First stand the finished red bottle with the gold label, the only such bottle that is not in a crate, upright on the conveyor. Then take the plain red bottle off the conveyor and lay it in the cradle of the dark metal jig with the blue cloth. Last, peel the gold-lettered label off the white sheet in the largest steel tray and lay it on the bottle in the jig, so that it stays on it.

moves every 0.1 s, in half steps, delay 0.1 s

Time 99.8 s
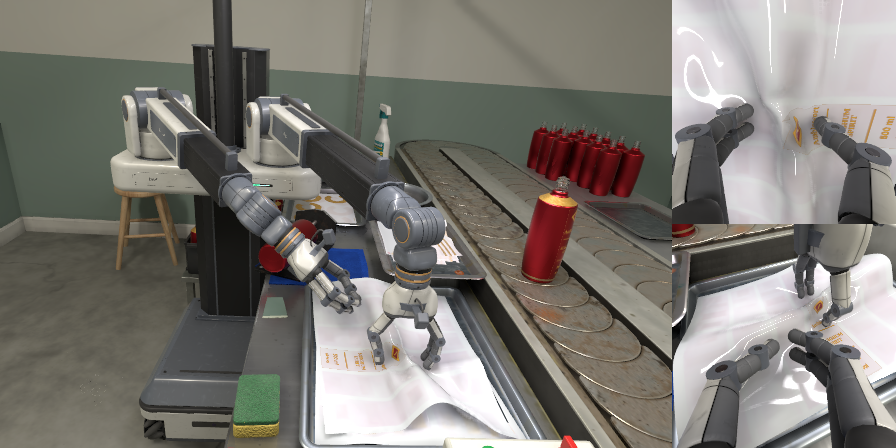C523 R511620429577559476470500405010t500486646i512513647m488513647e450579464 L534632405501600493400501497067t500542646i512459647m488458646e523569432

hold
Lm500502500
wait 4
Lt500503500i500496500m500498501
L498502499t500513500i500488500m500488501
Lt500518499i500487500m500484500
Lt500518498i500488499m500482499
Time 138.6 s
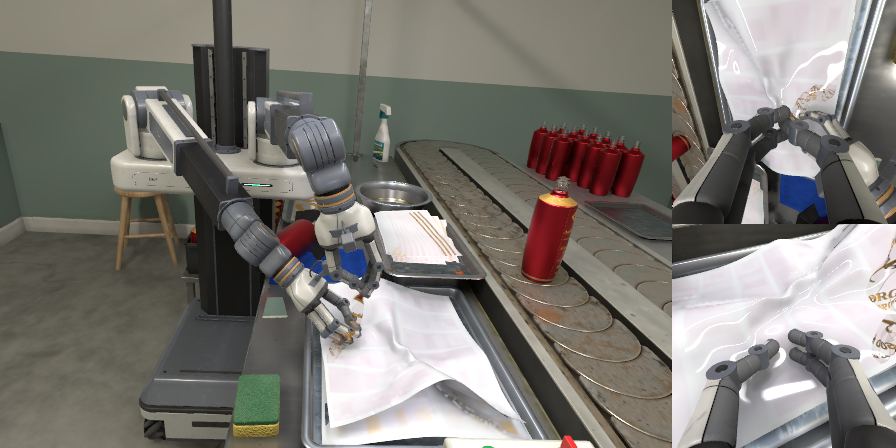C523 R512632421577558475470499405010t500486646i512513647m488513647e451589456 L511594406533594501406533497000t500502645i512499646m488504644e487538429

L469446508500500518500
L470446509499500515500
L477454509500500513500
L483466507499500511500
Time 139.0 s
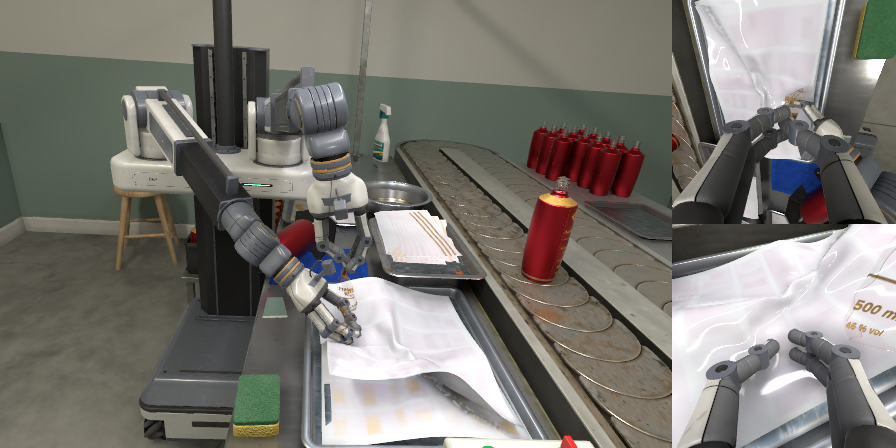C523 R512632421577558475470499405010t500486646i512513647m488513647e451589456 L505583407521598500402521497000t500502645i512499646m488504644e488528431

L491482504
hold
hold
L500498500502500501500
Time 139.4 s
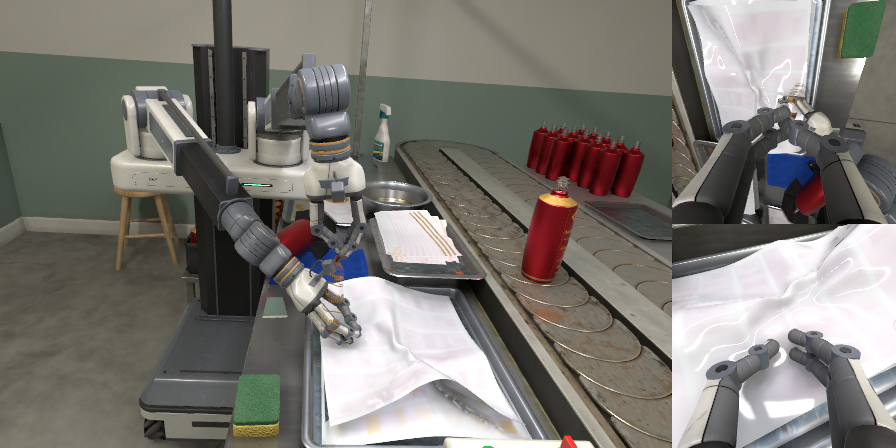C523 R512632421577558475470499405010t500486646i512513647m488513647e451589456 L503581408518598500402518497000t500502645i512499646m488504644e488526432

hold
hold
hold
hold
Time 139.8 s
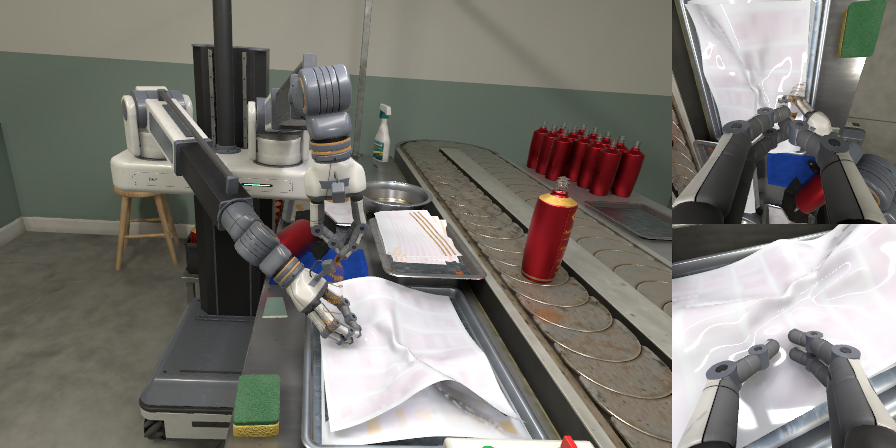C523 R512632421577558475470499405010t500486646i512513647m488513647e451589456 L503581408517598501402517497000t500502645i512499646m488504644e488526431

hold
hold
hold
hold
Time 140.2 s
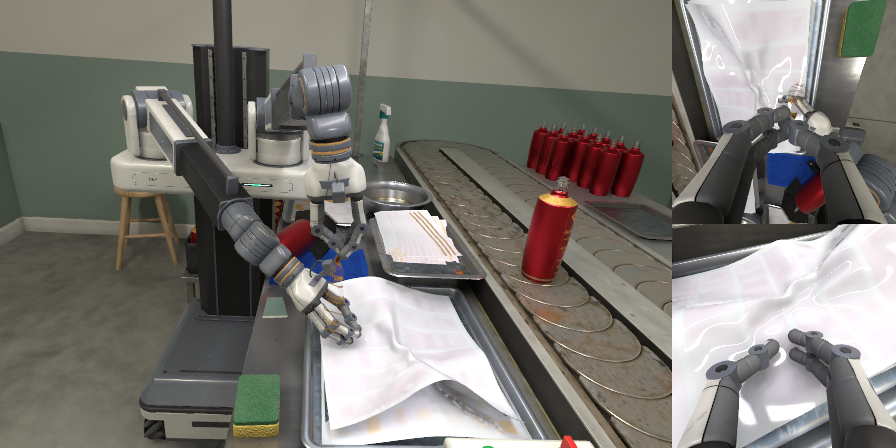C523 R512632421577558475470499405010t500486646i512513647m488513647e451589456 L503581408517598501402517497000t500502645i512499646m488504644e488526431

hold
hold
hold
hold
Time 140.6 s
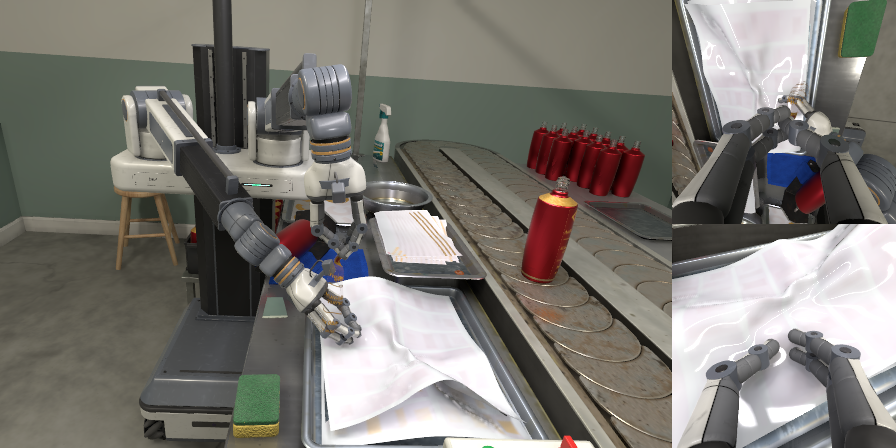C523 R512632421577558475470499405010t500486646i512513647m488513647e451589456 L503581408517598501402517497000t500502645i512499646m488504644e488526431

hold
hold
hold
hold
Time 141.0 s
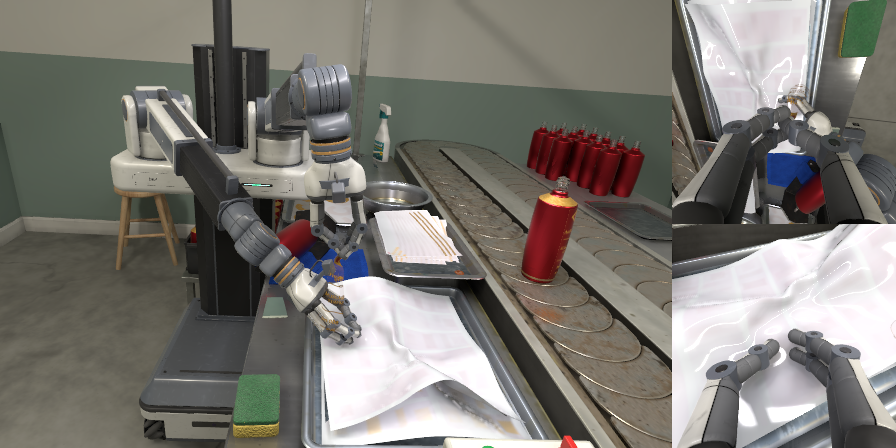C523 R512632421577558475470499405010t500486646i512513647m488513647e451589456 L503581408517598501402517497000t500502645i512499646m488504644e488526431

hold
hold
hold
hold
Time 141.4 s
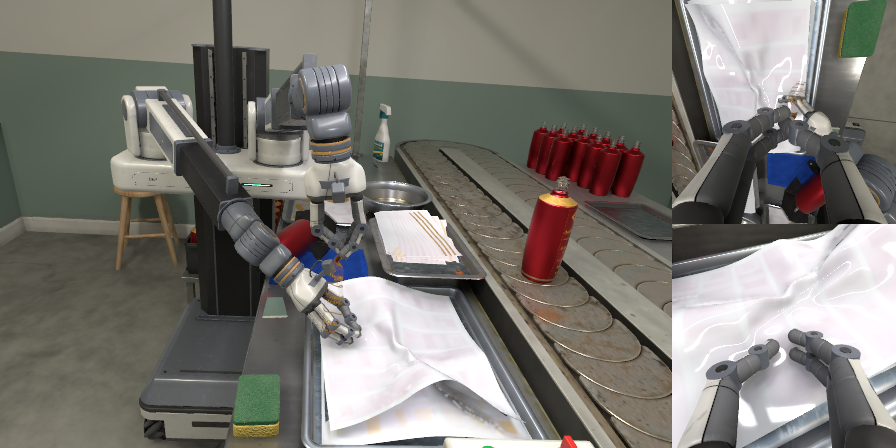C523 R512632421577558475470499405010t500486646i512513647m488513647e451589456 L503581408517598501402517497000t500502645i512499646m488504644e488526431

hold
hold
hold
hold
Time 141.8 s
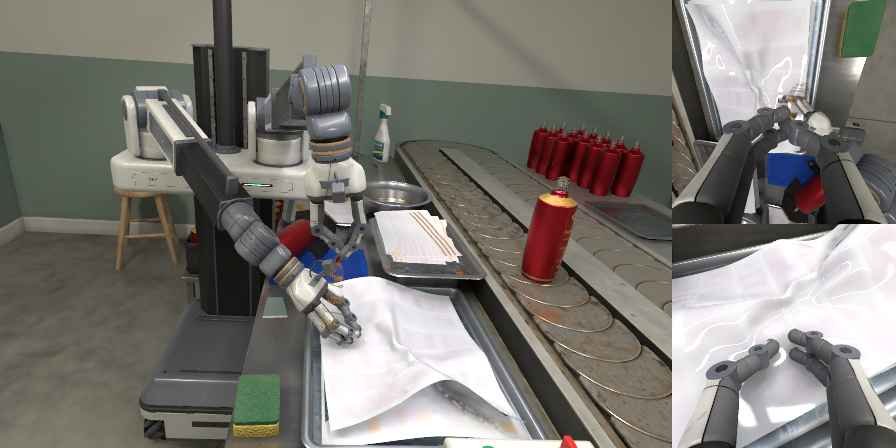C523 R512632421577558475470499405010t500486646i512513647m488513647e451589456 L503581408517598501402517497000t500502645i512499646m488504644e488526431

hold
hold
hold
hold
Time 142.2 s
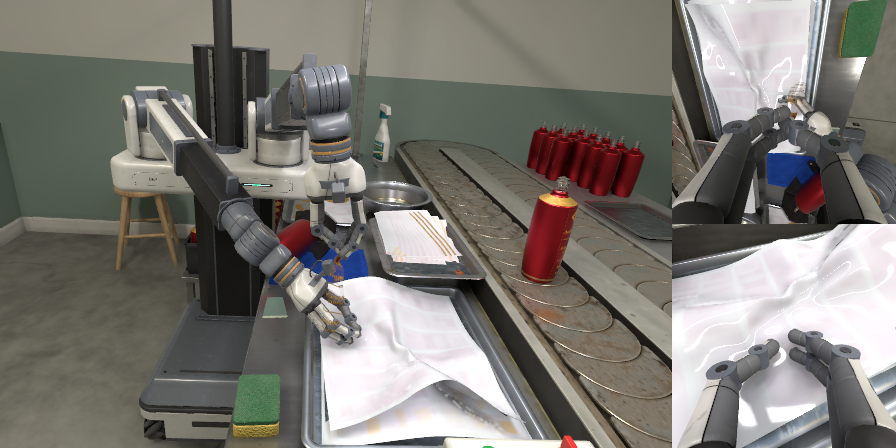C523 R512632421577558475470499405010t500486646i512513647m488513647e451589456 L503581408517598501402517497000t500502645i512499646m488504644e488526431

hold
hold
hold
hold
hold
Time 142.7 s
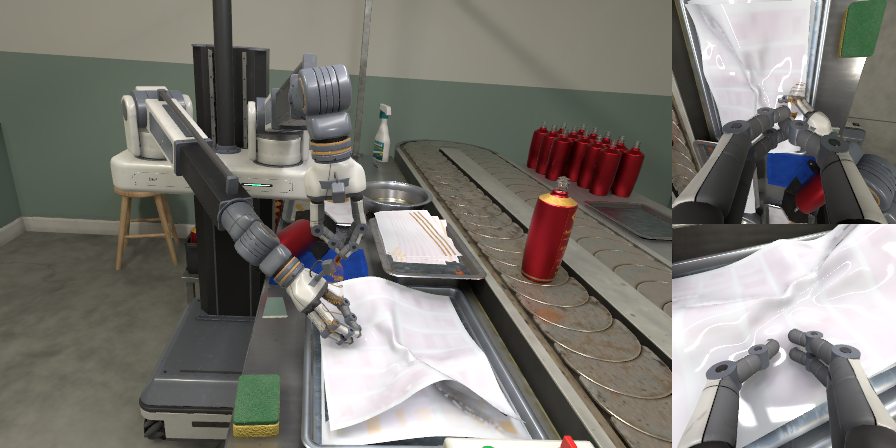C523 R512632421577558475470499405010t500486646i512513647m488513647e451589456 L503581408517598501402517497000t500502645i512499646m488504644e488526431

hold
hold
hold
hold
hold
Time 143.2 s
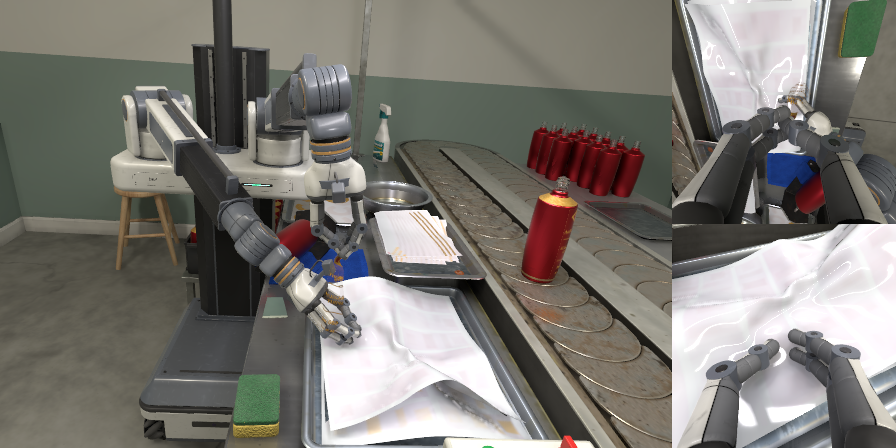C523 R512632421577558475470499405010t500486646i512513647m488513647e451589456 L503581408517598501402517497000t500502645i512499646m488504644e488526431

hold
R499502502
R496490507
R492474516
R477460526
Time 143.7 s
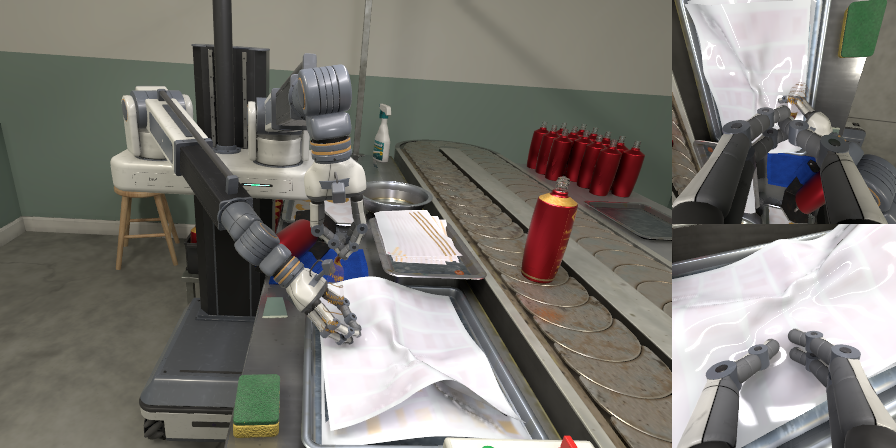C523 R511631422577559476470500405010t500486646i512513647m488514647e450587457 L503581408517598501402517497000t500502645i512499646m488504644e488526431

R458456537m500499499
R438456545500498500500
R427458550499494502500
R412468547501488503500
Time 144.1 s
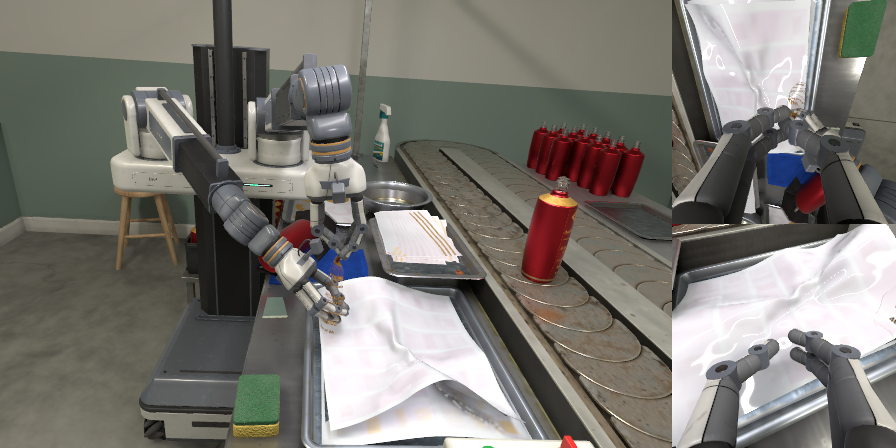C523 R502622429577559476471499404010t500486646i512513647m488513647e439579466 L503581408517598501402517497000t500502645i512499646m488504644e488526431

R403482544502482505500
R396492539502478505500
R396500536499476506500
R394504535501476507500
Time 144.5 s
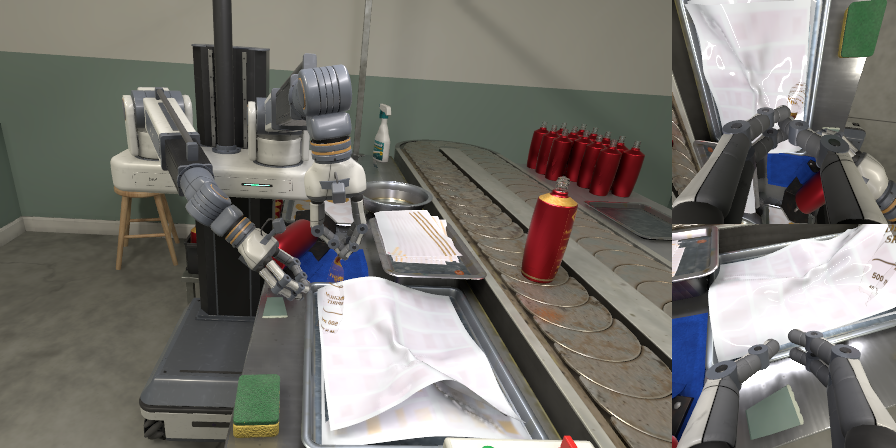C523 R481619439578562487484499401010t500486646i512513647m488513646e421576469 L503581408517598501402517497000t500502645i512499646m488504644e488526431

R394504535501474507500
R394504535501474507500
R395504533501474507500
R400504531501476507500
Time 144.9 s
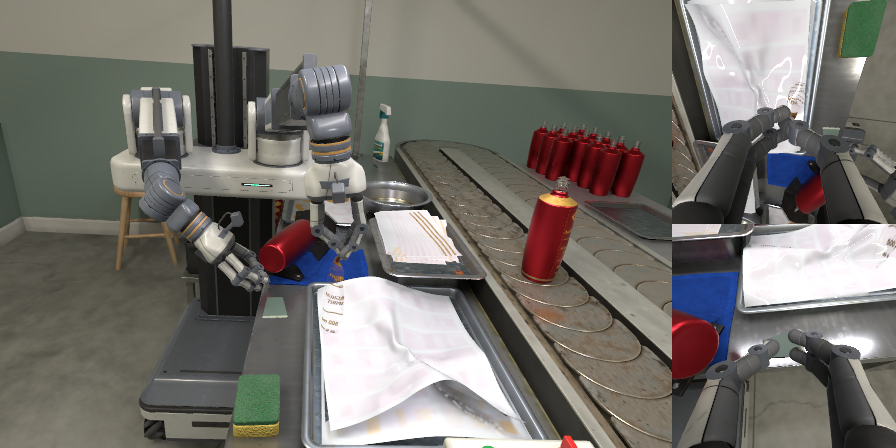C523 R459620446576565500501499400010t500486646i512513647m488513646e403575470 L503581408517598501402517497000t500502645i512499646m488504644e488526431

R411502528501478507500
R432502523502484505500
R453502516500488504500
R477500509
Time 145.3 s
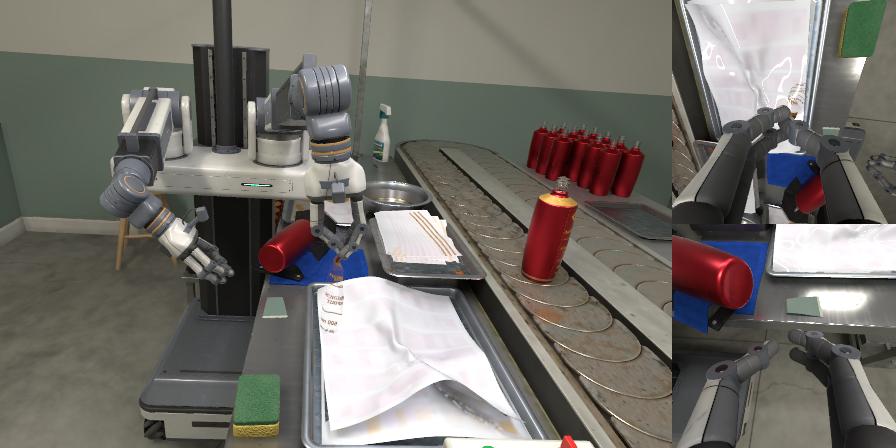C523 R442621452573568511515500401010t500486646i512513647m488513646e393574470 L503581408517598501402517497000t500502645i512499646m488504644e488526431

hold
hold
hold
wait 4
R499490502e501492498 L499490502e500492500
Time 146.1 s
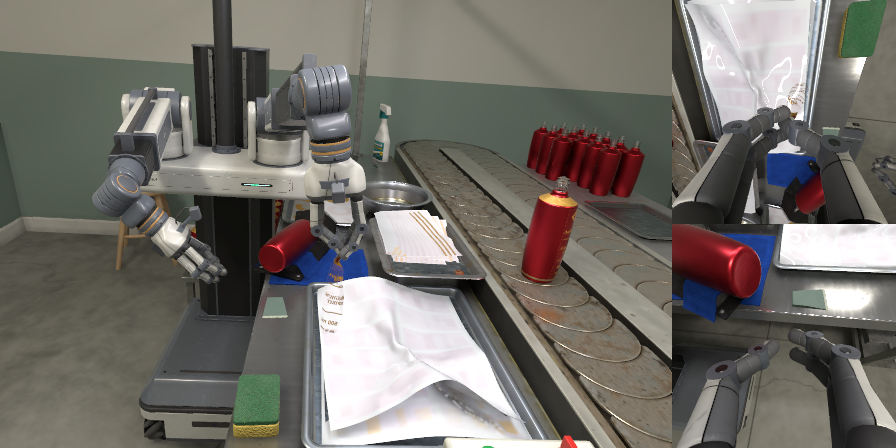C523 R441621453572568512517499401010t500486646i512513647m488513646e392574470 L503581408517598501402517497000t500502645i512499646m488504644e488526431

R499478502e501480498 L499478502e500480500
R499466502e499468497 L499464502e500466500
R499456502e499460497 L501454503e500456500
R499448502e499454497 L501448503e500450500
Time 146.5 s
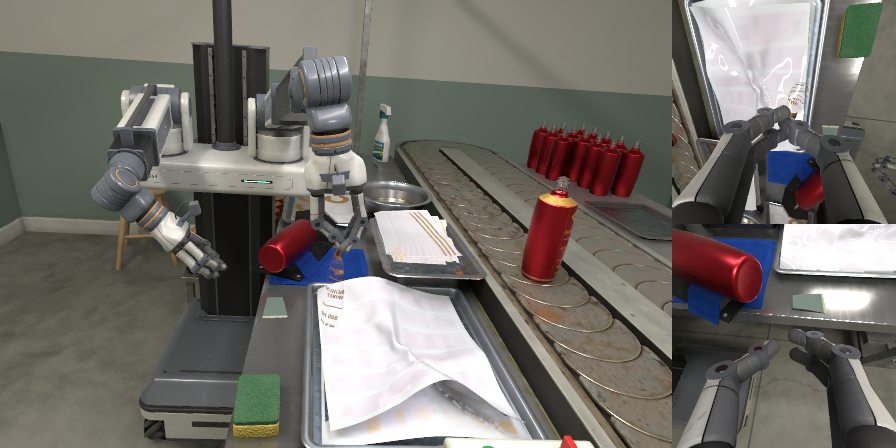C523 R441616452572568512517499401010t500486646i512513647m488513646e392568470 L503575407517598501402517497000t500502645i512499646m488504644e488519431

R499454502e499458497 L499454502e500456500
R499462502e499464497 L499460502e498462499
R499462502e499464497 L499462502e497462501
R499460502e500462500 L499460502e499462502
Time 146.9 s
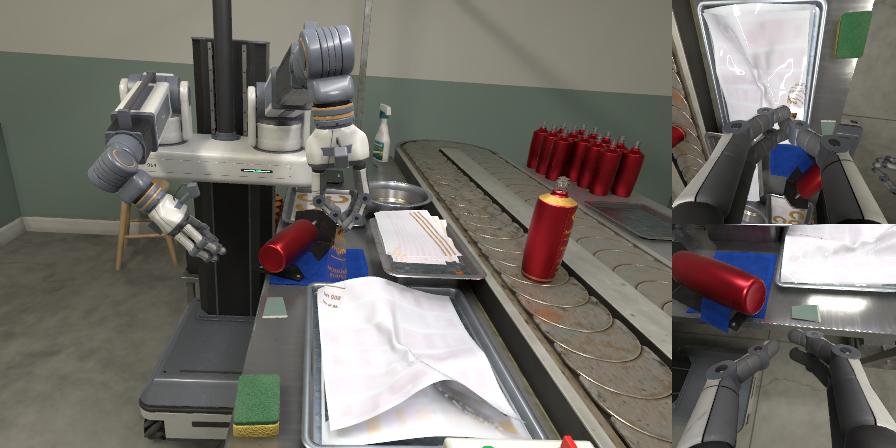C523 R440607452572568512517499401010t500486646i512513647m488513646e392559470 L503566408517598501402517497000t500502645i512499646m488504644e488511431

R499462502e501464498 L498462504e499464502
R501462503e500464500 L498462504e499464502
R501460503e501462498 L499458502e500460500
R499462502e498464499 L499462502e500464500
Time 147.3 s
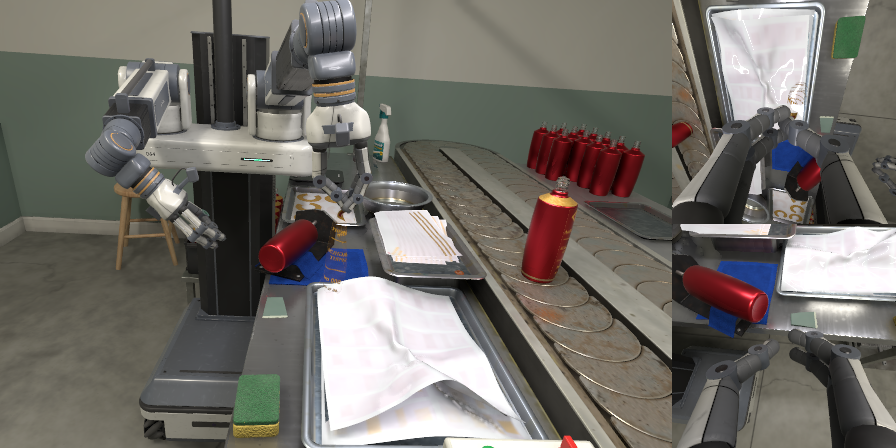C523 R441599452572568512517499401010t500486646i512513647m488513646e392551470 L503559408517598501402517497000t500502645i512499646m488504644e488503431

R499460502e499462497 L501458503e500460500
R499460502e499462497 L501460503e500462500
R499460502e501462498 L499460502e500462500
R499460502e501462498 L499460502e498462499
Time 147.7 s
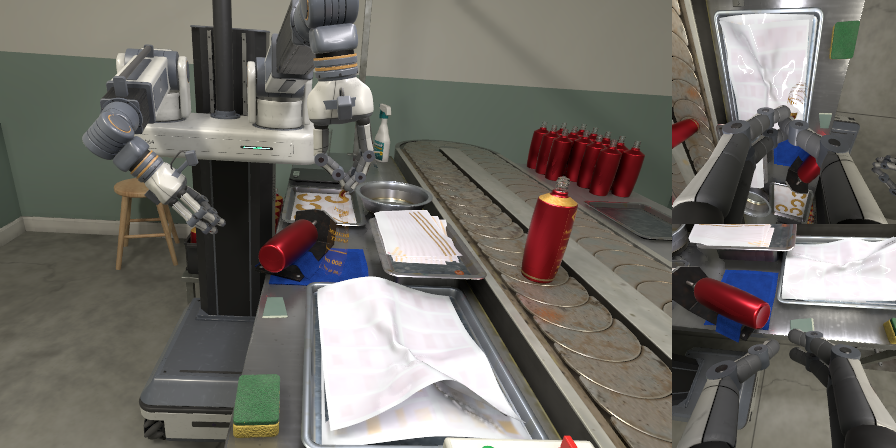C523 R440591452572568512517499401010t500486646i512513647m488513646e392543470 L503551408517598501402517497000t500502645i512499646m488504644e488495431

R499460502e501462498 L499458502e500460500
R499460502e501462498 L499460502e500462500
R499464502e501466498 L499464502e500466500
R499474502e501476498 L499474502e500474500
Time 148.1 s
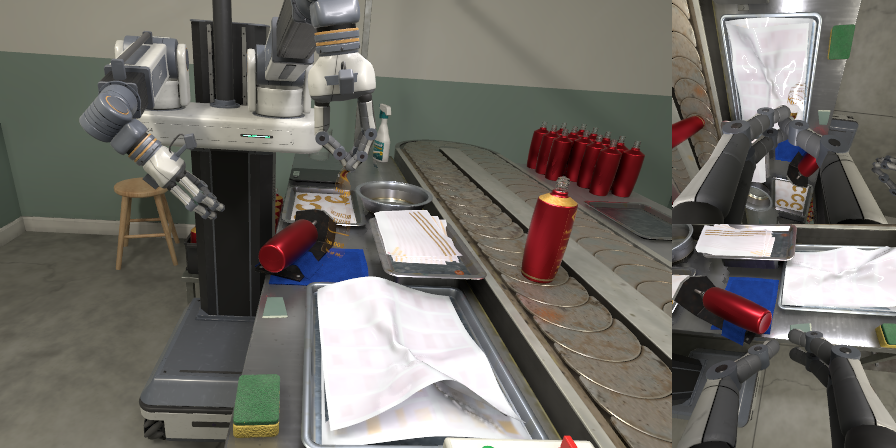C523 R440583452572568512517499401010t500486646i512513647m488513646e392535470 L503542408517598501402517497000t500502645i512499646m488504644e488487431

Re501488498 Le499486502
hold
hold
R501496503
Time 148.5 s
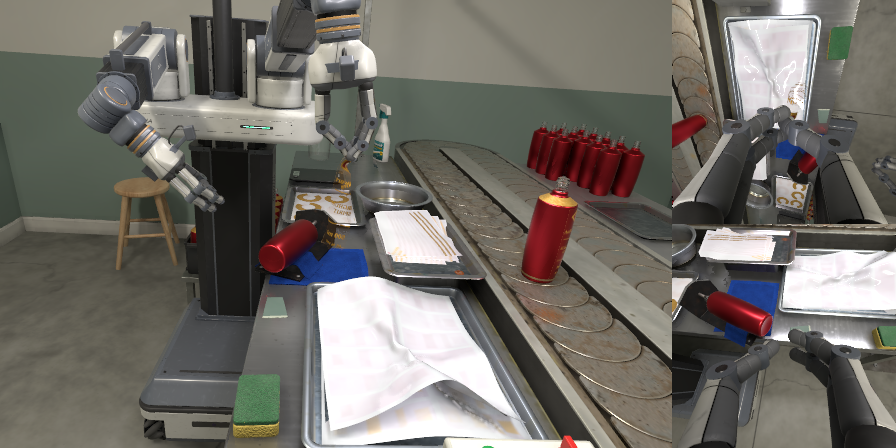C523 R440581452572568512517499401010t500486646i512513647m488513646e392534470 L503541407517598501402517497000t500502645i512499646m488504644e488486431

L500494504
hold
hold
L499496502
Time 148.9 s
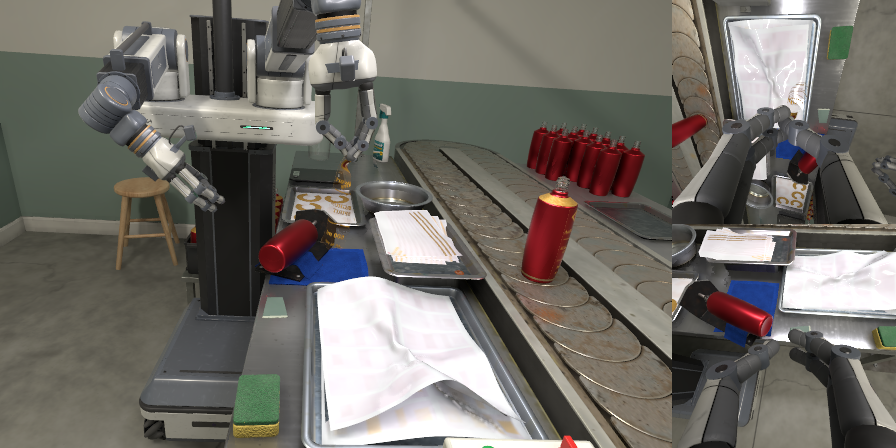C523 R441581453572568512517500401010t500486646i512513647m488513646e392534470 L503540408517598501402517497000t500502645i512499646m488504644e488486431

hold
R499502506502498496500 L498496504500502500500
R501512516504494493500 L497498505500506500500
R501522528504490488500 L493502510502512501500
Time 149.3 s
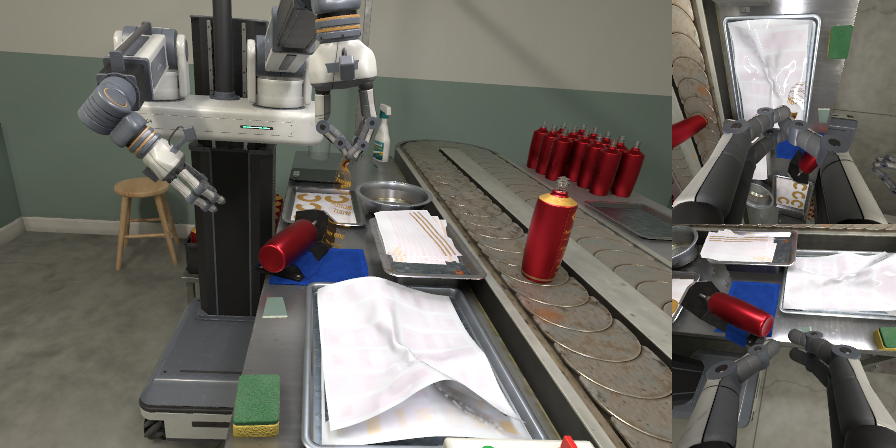C523 R441582454573566514518500402010t500486646i512513647m488513646e392536470 L503540408517598501402517499000t500502645i512499646m488504644e488486432

R504528536504488484500 L491504513504520502500
R504530536504488484500 L488506519505526503500m500517489
R504530536506488485500 L484508521507532504500
R503530538506488485500 L484510523507536504500
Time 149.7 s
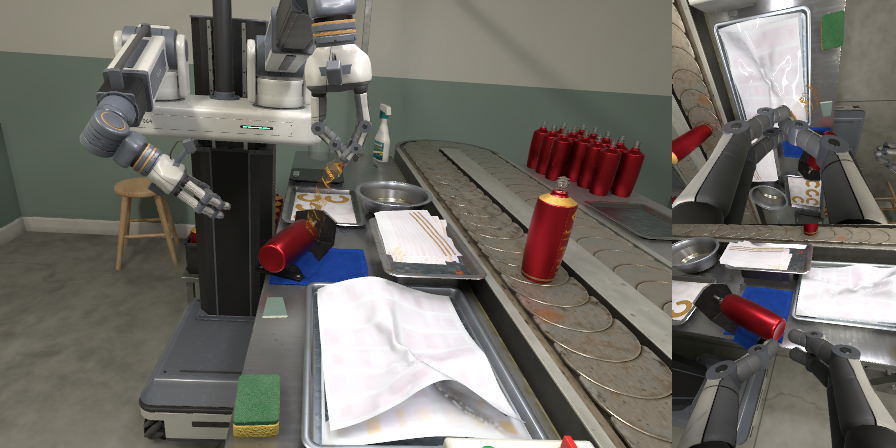C523 R442589461579557523527501404010t500486646i512513647m488513646e390546471 L501543411516599501403515518000t500502645i512499646m488505644e487487434

R503532538505488482500 L484510523506538505500
R504532536505488482500 L484510523506538505500
R504530536506488485500 L484508523506538505500
R505528534505488487500 L484508523507538504500
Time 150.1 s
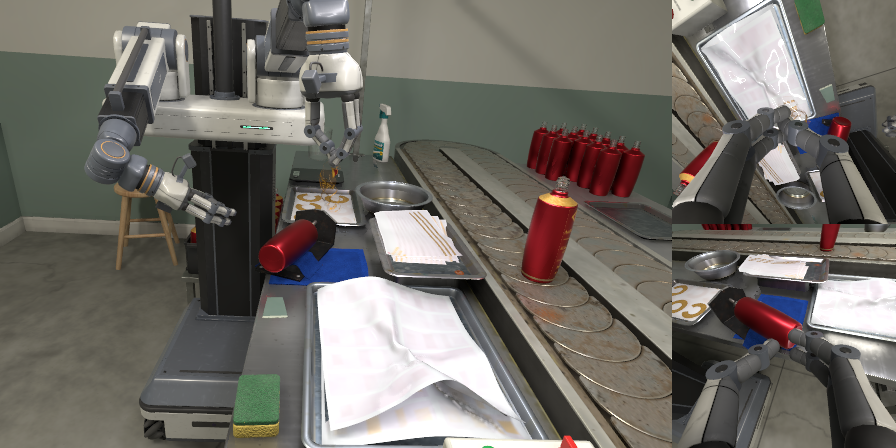C523 R443596469583546532535501406010t500486646i512513647m488513646e389557473 L497545416512599502411510545000t500501644i512499646m488505644e486490438

R503522529504490488500 L484508526506538505500
R501514519502492492500 L483510525506538505500
L483510525504538505500
L484508523504538505500
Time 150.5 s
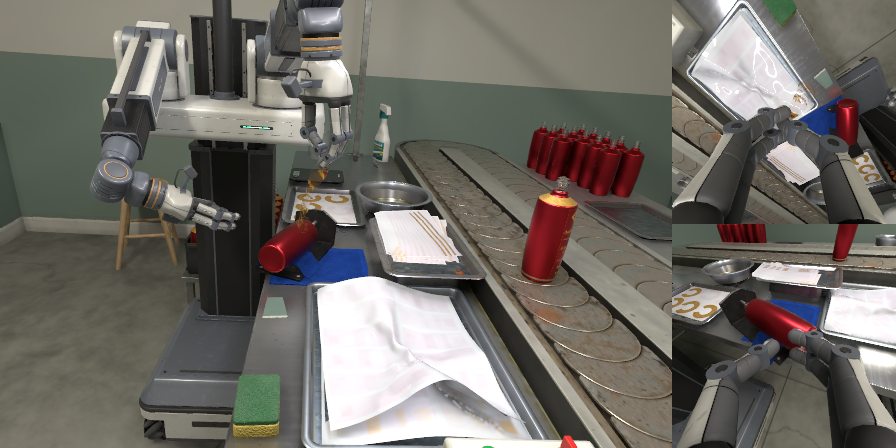C523 R443599473584540537540500408010t500486646i512513647m488513646e389563473 L494548420510599503427505568000t500501644i512499646m488505644e484492443

R501496503500500500500 L485508524504536505500
L484508526504536505500
R499498502 L483508525504538505500
L483508525503538506500
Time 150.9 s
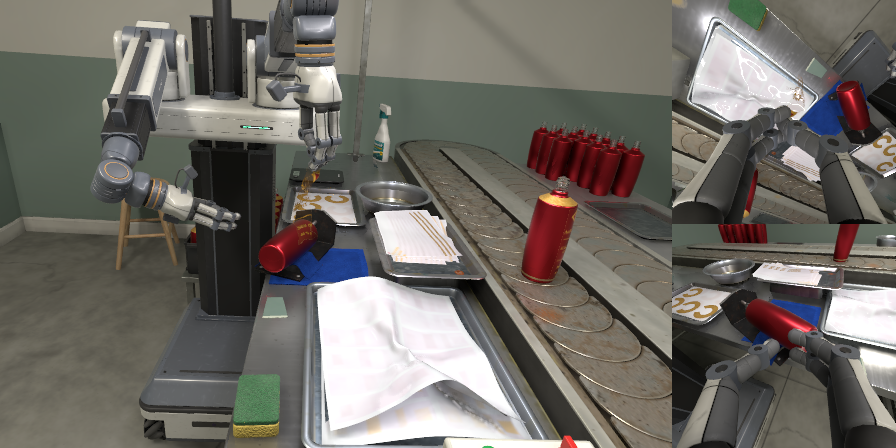C523 R444599473584540537540500409010t500486646i512513647m488513646e389563473 L491550425507600504448500586000t500500644i512499646m488505644e482494447

L484508526503538506500
L484508526504538505500
L484508523504538505500
L484508523503538506500
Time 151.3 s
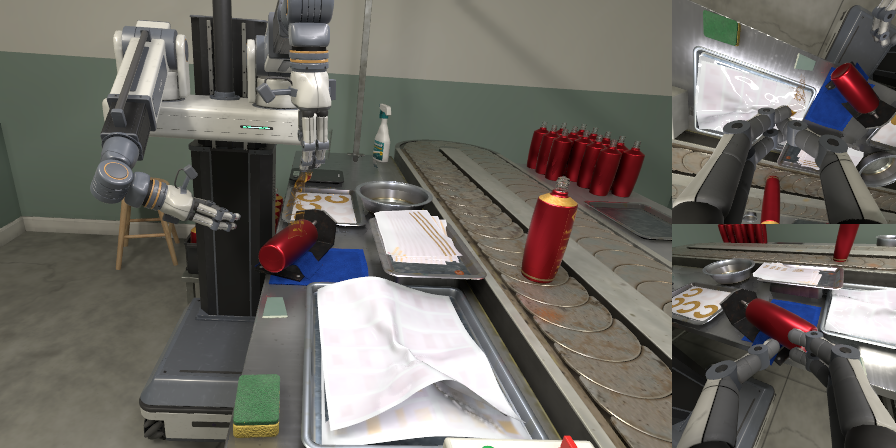C523 R443599473584540537540500408010t500486646i512513647m488513646e389563473 L487553430504600505474496597000t500500644i512500646m488505644e481496451

L485508524503538506500
L486506527503538506500
L484506526502538505500t500475482
L484508526501538507500
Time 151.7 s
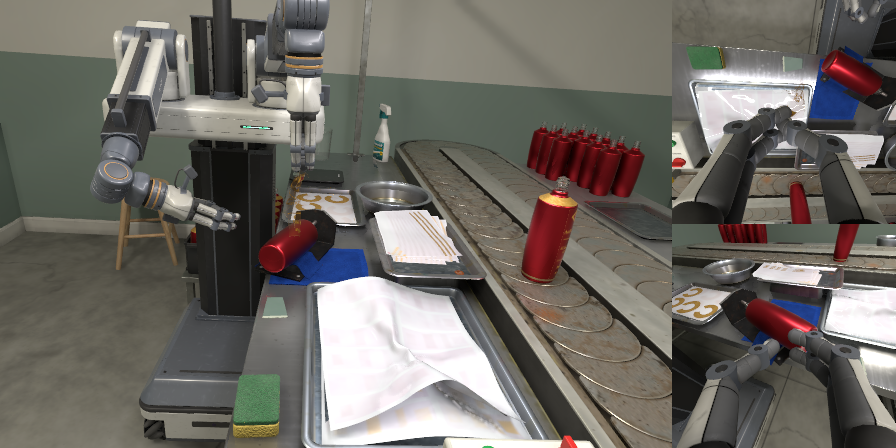C523 R443599473584540537540500408010t500486646i512513647m488513646e389563473 L484555435502600506502493600000t500500644i512500646m488505644e479498456

L485508524501538507500
L487506525502536505500
L484506526502536505500
L484506526503538508500
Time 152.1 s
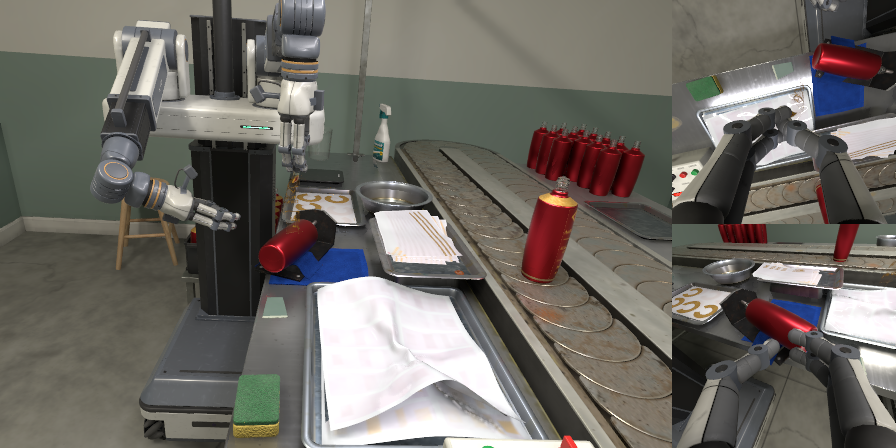C523 R443599473584540537540500408010t500486646i512513647m488513646e389563473 L481557440499600507530493595000t500500644i512500646m488505644e478500460

L484506526501538507500
L485506524501538507500
L484506526501538507500
L486506527501538507500
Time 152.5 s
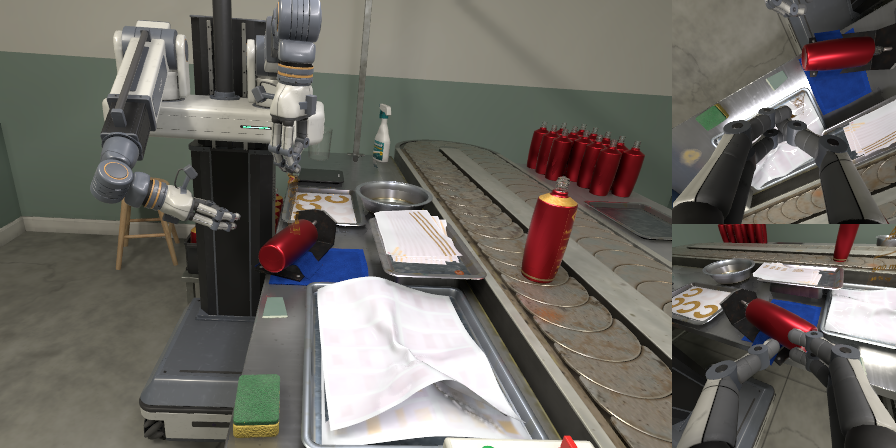C523 R443599473584540537540500408010t500486646i512513647m488513646e389563473 L478559445496600509555495583000t500500643i512500646m488505644e477501464

L486506527499538506500
L484506526499538506500
L484506526501538507500
L484504526500538509500
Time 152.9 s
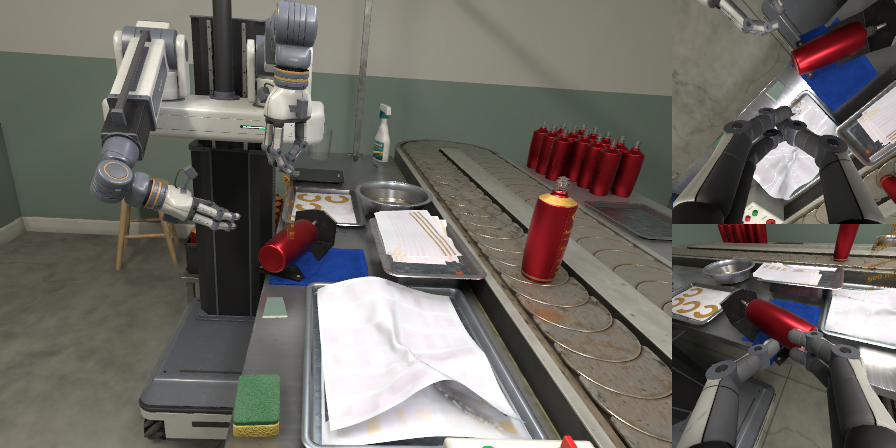C523 R443599473584540537540500408010t500486646i512513647m488513646e389563473 L475560451493599510577499564000t500500643i512500646m488505644e475503469

L485504524498536508500
L486506527498536508500
L486506527498538508500
L486504527498538508500
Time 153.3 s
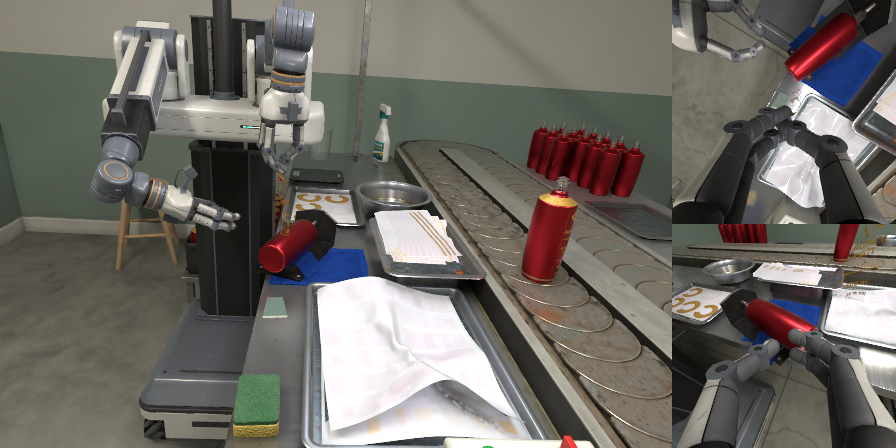C523 R443599473584540537540500408010t500486646i512513647m488513646e389563473 L472562456490599511591505541000t500499643i512500646m488505644e474505473

L484504526498538508500
L484504526498538508500
L485504524498536508500
L487504525498536508500
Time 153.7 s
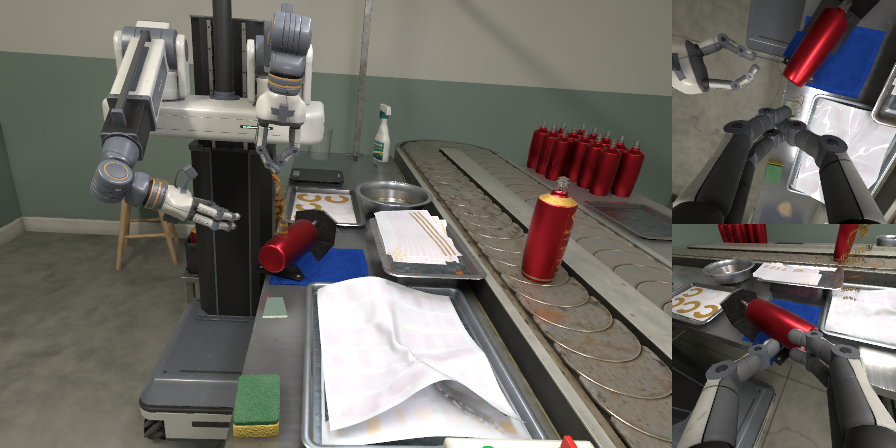C523 R443599473584540537540500408010t500486646i512513647m488513646e389563473 L468563461487598513598511515000t500499643i512500646m488505644e473506478

L486504527498538508500
L486504527495538509500
L486504527495536509500
L487502525495534509500
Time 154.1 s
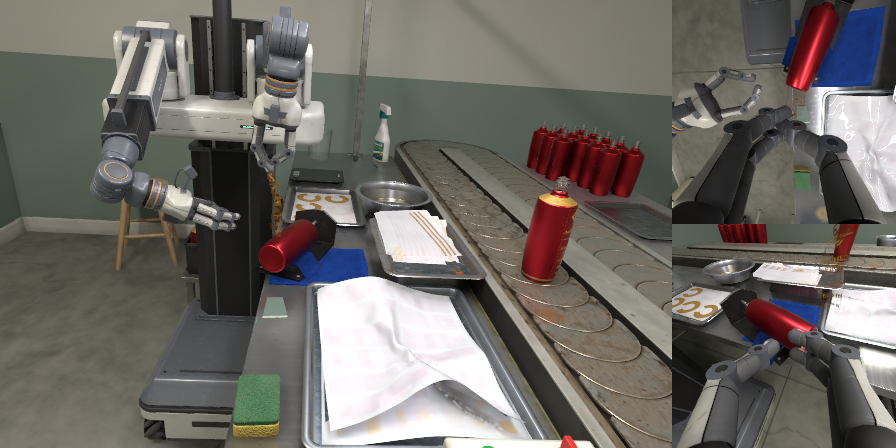C523 R443599473584540537540500408010t500486646i512513647m488513646e389563473 L466565466485598514598517487000t500499643i512500646m488505644e472508482

L489502521498530508500
L493502519499524506500
L494500512498518504500
L495498509499512502500
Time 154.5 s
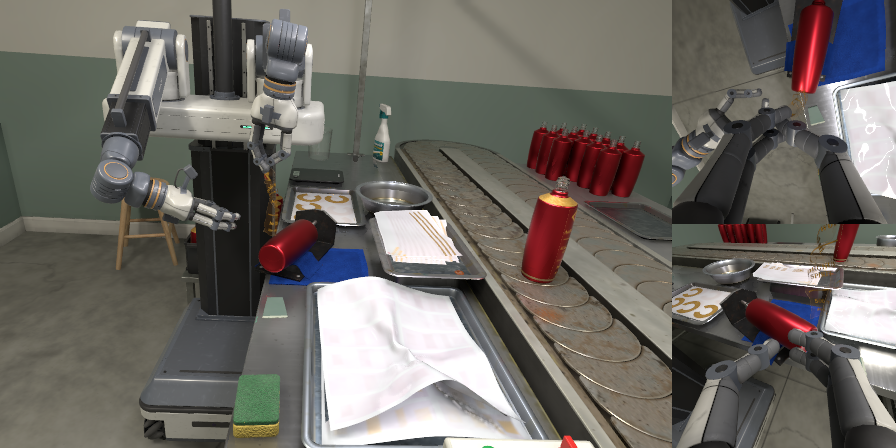C523 R443599473584540537540500408010t500486646i512513647m488513646e389563473 L464565470483597515593521469000t500499643i512500646m488505644e471508485

hold
hold
hold
hold
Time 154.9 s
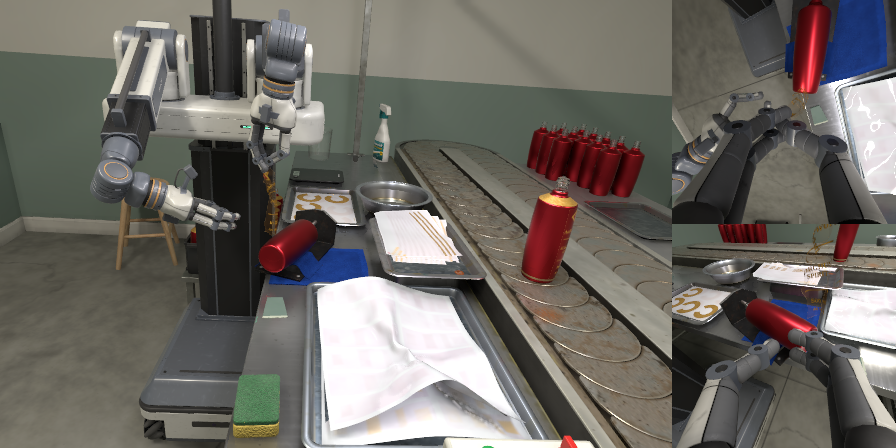C523 R443599473584540537540500408010t500486646i512513647m488513646e389563473 L463565470483597516592521467000t500499643i512500646m488505644e471508485

hold
R500500500 L501498503
hold
hold
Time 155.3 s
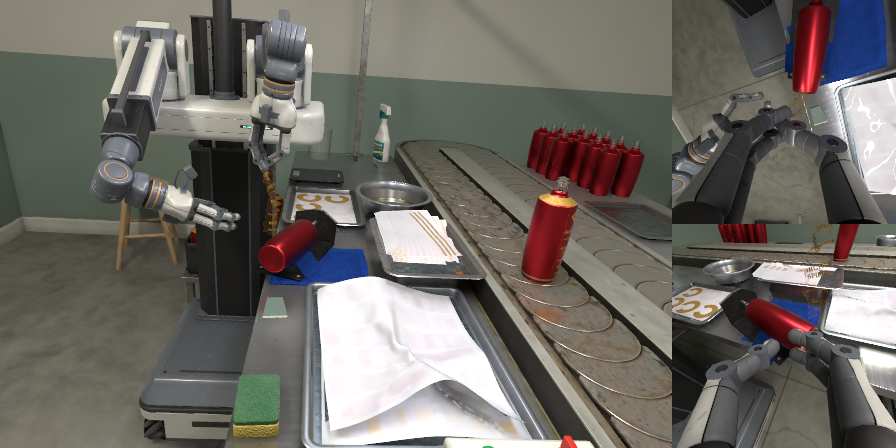C523 R443600473584540537540500408010t500486646i512513647m488513646e389563473 L464565470483597516592521467000t500499643i512500646m488505644e471508485

hold
hold
hold
hold
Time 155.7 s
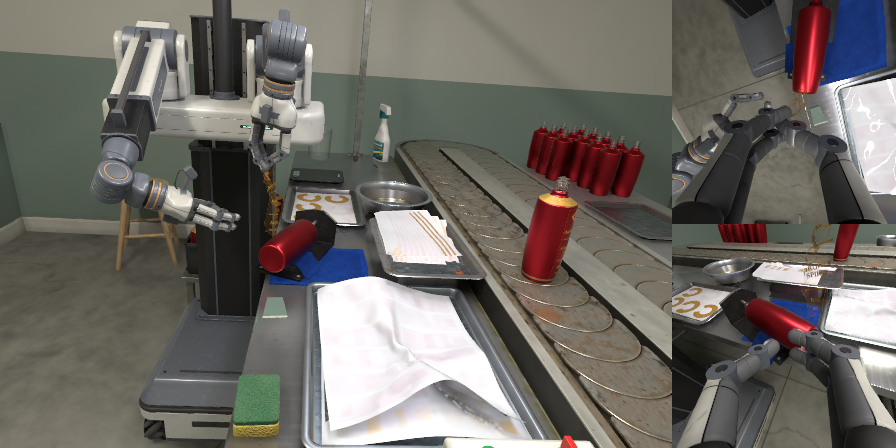C523 R443600473584540537540500408010t500486646i512513647m488513646e389563473 L464565470483597516592521467000t500499643i512500646m488505644e471508485

hold
hold
hold
hold
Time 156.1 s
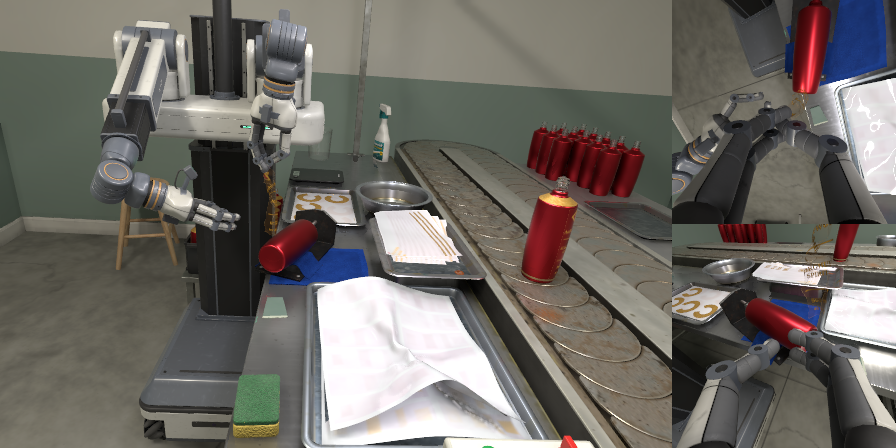C523 R443600473584540537540500408010t500486646i512513647m488513646e389563473 L464565470483597516592521467000t500499643i512500646m488505644e471508485

hold
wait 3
L501498503500492500500
L501500503501484498500
L501500503505474496500
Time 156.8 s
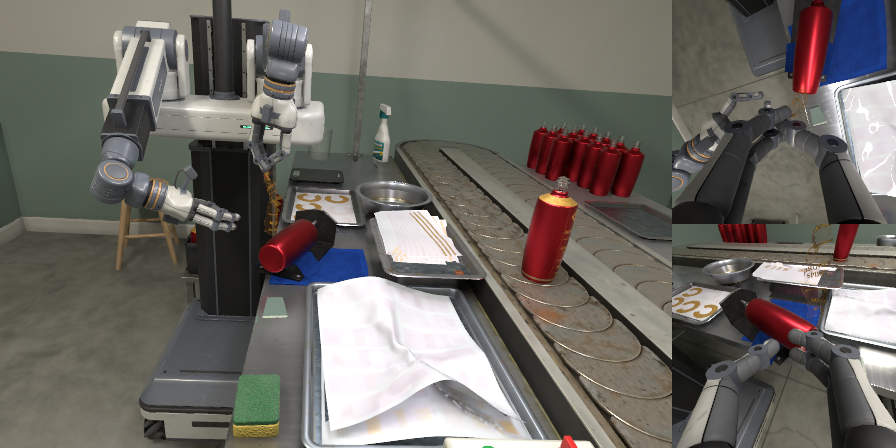C523 R443600473584540537540500408010t500486646i512513647m488513646e389563473 L464566471483597515594521472000t500499643i512500646m488505644e471509486

L502500501507466495500
L502500501507464495500
L504500502505462494500
L504500502505462494500
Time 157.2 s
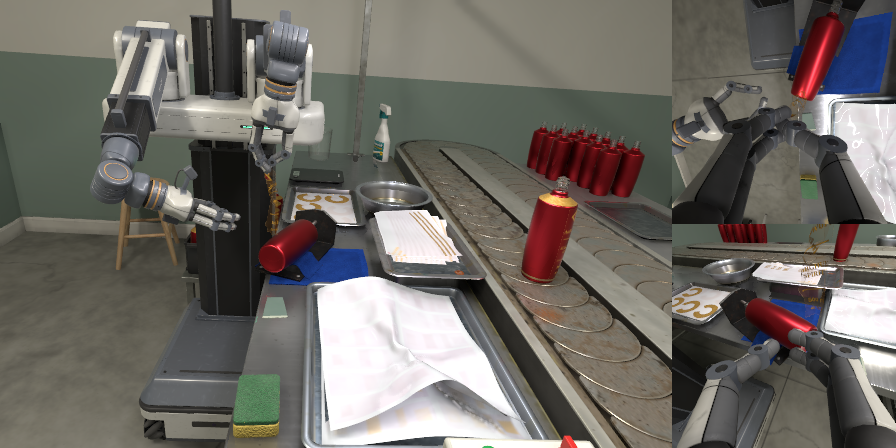C523 R443600473584540537540500408010t500486646i512513647m488513646e389563473 L464566470483597515598518498000t500499643i512500646m488505644e472509486

L504500502507462495500
L504502502507462495500
L501502503507464495500
L501500503505464494500
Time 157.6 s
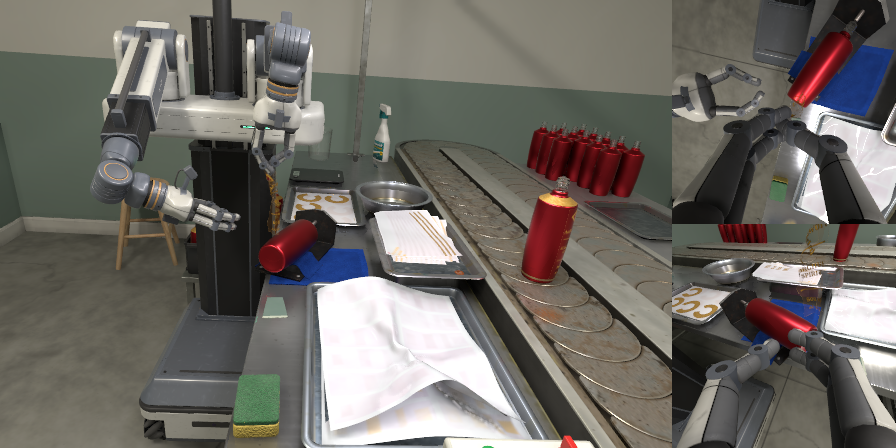C523 R443600473584540537540500408010t500486646i512513647m488513646e389563473 L465567471483597516596513526000t500499643i512500646m488505644e472509486

L504500502505462494500
L504500502507462495500
L504500502507462495500
L502500501505462494500
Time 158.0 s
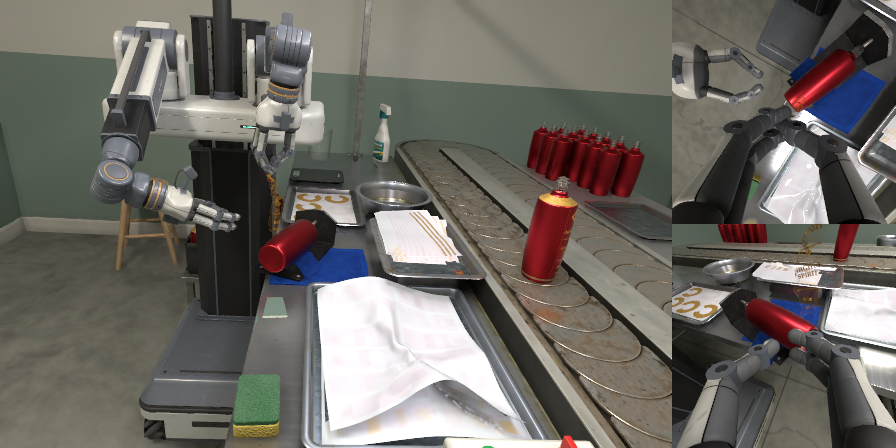C523 R443600473584540537540500408010t500486646i512513647m488513646e389563473 L466567471482597516585507552000t500499643i512500646m488505644e473510486

L504500502505462494500
L504500502507464495500
L504500502507464495500
L502500501505462494500
